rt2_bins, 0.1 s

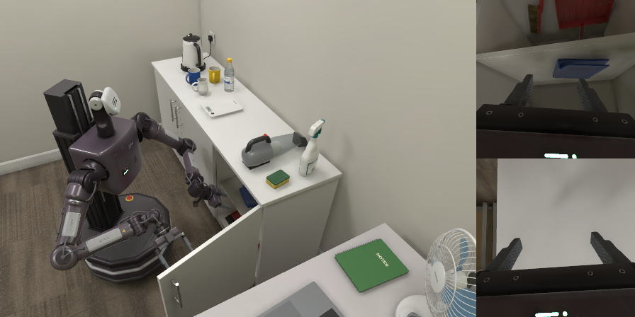R 507 -291 571, 71 -40 -58, 50 87 0, 110. L 572 137 506, 59 45 -67, -52 84 10, 70. Camera 952 -1010 1802, -21 74 -64, 96 29 2

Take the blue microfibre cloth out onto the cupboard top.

0 128 128 128 128 128 128 0 131 139 125 126 127 127 116
